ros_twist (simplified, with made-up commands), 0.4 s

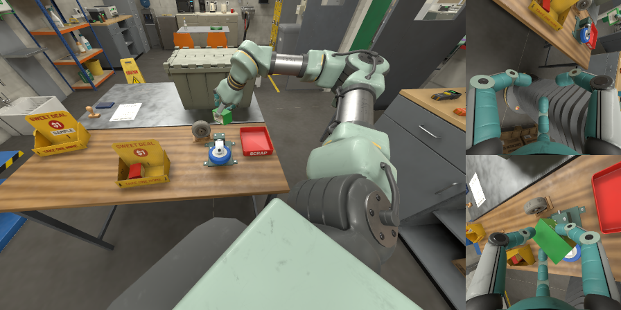R 522 -423 1073, 55 0 -84, -84 2 -55, 42, tips 0 -23 147, 28 15 148, -29 15 148. L 403 252 1077, 21 -68 -71, 20 -68 71, 43, tips 0 29 133, 25 -15 132, -26 -15 133. Base. Head -45 47. Camera 81 -57 1408, 48 -48 -73, -70 -71 0

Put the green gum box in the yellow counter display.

right_twist: {linear: {x: 0.000, y: 0.231, z: 0.027}, angular: {x: -0.04, y: 0.03, z: -0.46}}
right_gripper: {position: 0.027}
right_thumb: {thumb_x: 0.000, thumb_y: 0.000, thumb_z: 0.000}
right_index: {index_x: 0.000, index_y: 0.000, index_z: 0.000}
right_middle: {middle_x: 0.000, middle_y: 0.000, middle_z: 0.000}
left_twist: {linear: {x: 0.000, y: 0.001, z: 0.000}, angular: {x: 0.00, y: 0.00, z: 0.00}}
left_gripper: {position: 0.043}
left_thumb: {thumb_x: 0.000, thumb_y: 0.000, thumb_z: 0.000}
left_index: {index_x: 0.000, index_y: 0.000, index_z: 0.000}
left_middle: {middle_x: 0.000, middle_y: 0.000, middle_z: 0.000}
cmd_vel: {linear: {x: 0.000, y: 0.000}, angular: {z: 0.000}}
head: {pan: 0.00, tilt: 0.00}
